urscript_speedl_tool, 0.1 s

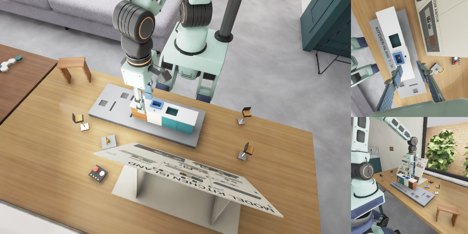R -72 519 380, 0 100 0, -31 0 -95, 49. Base. Camera 679, 5 85 53, 100 -6 0

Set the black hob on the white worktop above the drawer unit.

speedl(in_tool([-0.159, 0.209, 0.040, -0.01, 0.01, 0.19]), a=5)
rq_move(152)
set_base([0.000, 0.000, 0.00])
